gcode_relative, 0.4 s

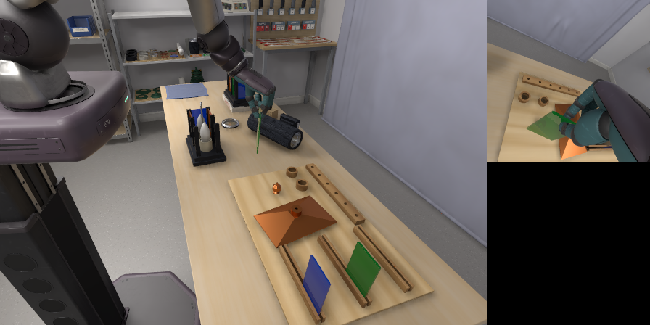R 468 203 266, 2 0 -100, 99 -17 2, 0, tips 15 39 124, 16 54 126, 7 45 64, -10 42 58, -22 42 52. Base. Camera 367 -487 578, 7 82 -56, 100 -8 1

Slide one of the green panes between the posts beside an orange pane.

G91 G1 X-67.8 Y65.0 Z19.9 A-0.1 B-0.3 C4.5 S0.0
